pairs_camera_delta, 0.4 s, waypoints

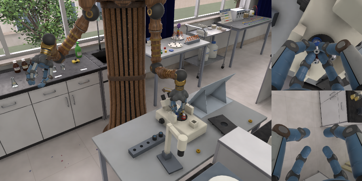R -585 -42 1247, -17 96 -21, -98 -16 9, 50, tips 0 -35 179, 35 0 179, 0 35 179, -35 0 179. L 301 141 1529, 2 85 52, -40 -47 79, 16, tips 0 18 179, 18 0 178, 0 -17 178, -18 -1 179. Base. Camera 1073, -2 -85 -52

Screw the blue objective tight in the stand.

R: position x=+0 y=+0 z=+0 grip=-1 thumb thumb_x=+0 thumb_y=+0 thumb_z=+0 index index_x=+0 index_y=+0 index_z=+0 middle middle_x=+0 middle_y=+0 middle_z=+0 ring ring_x=+0 ring_y=+0 ring_z=+1 | L: position x=+0 y=+2 z=+2 rotation rx=+1.1 ry=+37.8 rz=+23.2 grip=-15 thumb thumb_x=+0 thumb_y=-5 thumb_z=-3 index index_x=-6 index_y=+1 index_z=-3 middle middle_x=+0 middle_y=+5 middle_z=-2 ring ring_x=+7 ring_y=+0 ring_z=-4 | base forward=+0 left=+0 turn_left=+0.0
